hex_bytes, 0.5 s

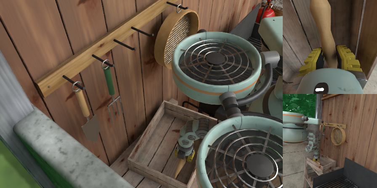R 131 1157 629, 1 100 0, 89 -1 -46, 29. Camera 1226, -5 74 67, 100 6 0

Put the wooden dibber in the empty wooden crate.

7FC7FE9AA800800800EFF
